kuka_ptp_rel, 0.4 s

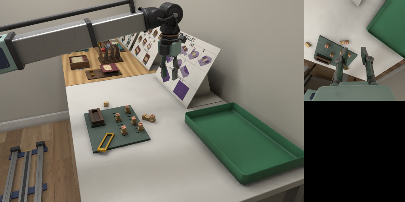R joints 91 98 207 152 0 -98 -36, 42 -810 1007, 0 0 -100, -82 -57 0, 36. Torso joints 626. Base. Camera -765 -445 1367, 83 -30 -47, -35 -94 -2

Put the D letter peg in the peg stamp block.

PTP_REL {A1 -0.34, A2 -3.14, A3 -21.4, A4 -19.9, A5 -0.11, A6 3.21, A7 38.18}
